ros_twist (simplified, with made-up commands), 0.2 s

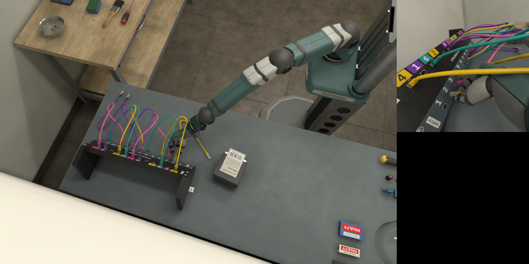R 625 629 913, -6 72 -69, 99 -3 -12, 1, tips 13 35 125, 16 57 126, 7 45 63. Base. Camera 356 938 2090, 16 -34 -93, -95 -30 -5

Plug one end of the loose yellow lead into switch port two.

twist: {linear: {x: -0.001, y: -0.001, z: -0.003}, angular: {x: 0.01, y: -0.01, z: -0.01}}
gripper: {position: 0.000}
thumb: {thumb_x: 0.000, thumb_y: 0.000, thumb_z: 0.000}
index: {index_x: 0.000, index_y: 0.000, index_z: 0.000}
middle: {middle_x: 0.000, middle_y: 0.000, middle_z: 0.000}
cmd_vel: {linear: {x: 0.000, y: 0.000}, angular: {z: 0.00}}
